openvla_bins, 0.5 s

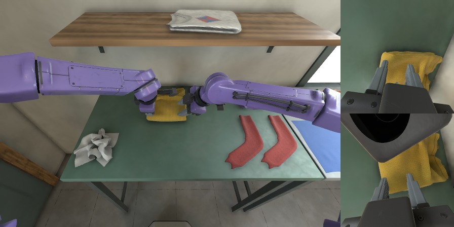R 47 -20 619, -47 26 84, 2 -95 31, 39. L -84 -20 620, -5 30 95, 2 -95 30, 38. Base. Head 0 48. Camera 513, 0 -67 -74

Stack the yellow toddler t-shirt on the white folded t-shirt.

128 133 127 122 126 128 105 128 134 127 121 124 129 104 128 128 128 128 128
